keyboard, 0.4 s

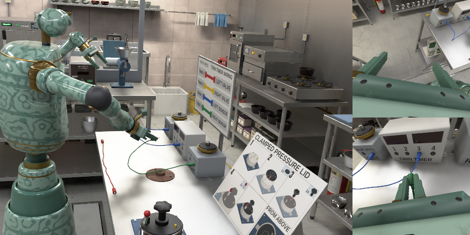R -65 616 1655, 69 53 50, 58 1 -81, 13. L -427 390 2257, 73 68 -7, -22 14 -97, 110. Base. Camera 708, 2 29 96, 100 -7 0

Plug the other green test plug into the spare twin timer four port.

R> d57 f15 s16 k1 e15 j3 x13
